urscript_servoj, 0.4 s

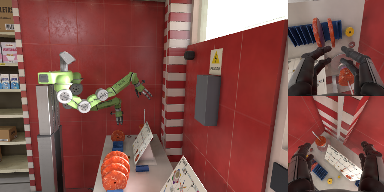R joints -18 56 53 16 46 -105 106, 740 79 554, 50 41 -76, 63 -78 0, 126, tips 18 -74 147, 18 74 147, -18 74 147, -18 -74 147. L joints 7 -30 97 37 32 -117 -67, 502 280 222, 13 14 -98, 13 98 16, 24, tips 19 20 147, 18 -20 147, -18 -20 147, -18 20 146. Torso joints 766. Base. Camera 538 -1669 864, 11 98 -17, 99 -11 1
servoj([-0.3151, 0.9707, 0.9185, 0.2857, 0.8107, -1.8243, 1.8445]) # right
rq_move(0) # right
set_thumb([0.018, -0.074, 0.147]) # right
set_index([0.018, 0.074, 0.147]) # right
set_middle([-0.018, 0.074, 0.147]) # right
set_ring([-0.018, -0.074, 0.147]) # right
servoj([0.1178, -0.5269, 1.6886, 0.6479, 0.5556, -2.0406, -1.1706]) # left
rq_move(207) # left
set_thumb([0.019, 0.020, 0.147]) # left
set_index([0.018, -0.020, 0.147]) # left
set_middle([-0.018, -0.020, 0.147]) # left
set_ring([-0.018, 0.020, 0.146]) # left
set_torso([0.766])
set_base([0.000, 0.000, 0.0000])

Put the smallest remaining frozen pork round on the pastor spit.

servoj([-0.3151, 0.9711, 0.9177, 0.2858, 0.8099, -1.8236, 1.8442]) # right
servoj([0.2601, -0.5217, 1.6854, 0.6274, 0.8416, -2.1983, -1.0577]) # left
set_ring([-0.018, 0.020, 0.147]) # left
set_base([0.000, 0.000, -0.0002])
